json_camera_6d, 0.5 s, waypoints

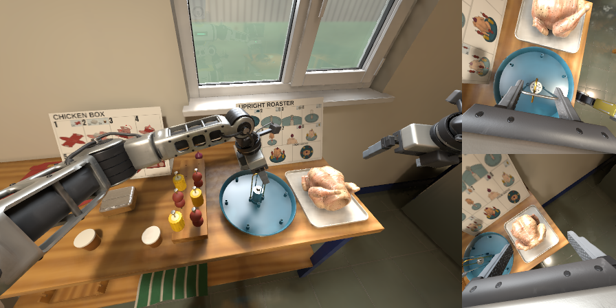R 414 10 404, 12 33 93, 97 16 -18, 110. L 103 60 526, 40 65 65, 15 65 -74, 61. Base. Head 6 41. Camera 556, 0 -75 -66
{"right": {"position": [0.414, 0.010, 0.404], "rotation": [0.210, -0.929, 0.305, 0.970, 0.159, -0.183], "gripper": 0.110}, "left": {"position": [0.103, 0.060, 0.526], "rotation": [0.906, -0.391, -0.161, 0.149, 0.651, -0.744], "gripper": 0.061}, "base": [0.000, 0.000, 0.000], "head": [0.108, 0.718]}

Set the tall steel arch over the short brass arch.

{"right": {"position": [0.414, 0.010, 0.404], "rotation": [0.210, -0.929, 0.305, 0.970, 0.159, -0.184], "gripper": 0.110}, "left": {"position": [0.103, 0.063, 0.530], "rotation": [0.905, -0.394, -0.160, 0.153, 0.651, -0.743], "gripper": 0.051}, "base": [0.000, 0.000, 0.000], "head": [0.108, 0.718]}
